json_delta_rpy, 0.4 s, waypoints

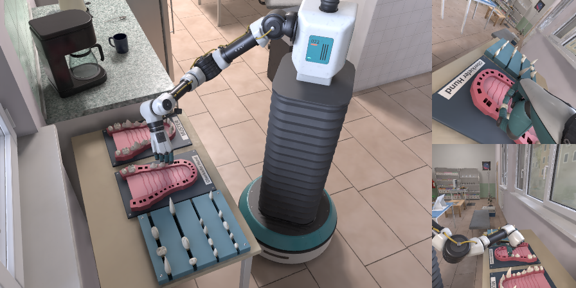R 443 -488 26, 4 4 -100, 75 66 6, 2, tips 18 34 106, 19 57 108, 7 45 66, -10 42 58, -22 41 53. Base. Camera 1384 38 1145, -68 -23 -69, -32 95 0

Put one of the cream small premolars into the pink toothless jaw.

{"arm": {"position": {"x": -1.2, "y": 1.2, "z": -7.5}, "rotation": {"roll": 0.5, "pitch": 0.2, "yaw": 0.5}, "grip": 0.00, "thumb": {"thumb_x": -0.1, "thumb_y": 1.7, "thumb_z": -1.3}, "index": {"index_x": -0.2, "index_y": -3.3, "index_z": -1.6}, "middle": {"middle_x": 0.0, "middle_y": 0.1, "middle_z": 0.0}, "ring": {"ring_x": 0.8, "ring_y": -0.6, "ring_z": 0.3}, "little": {"little_x": 0.6, "little_y": -0.9, "little_z": 0.6}}, "base": {"forward": 0.3, "left": -0.3, "turn_left": 0.0}}
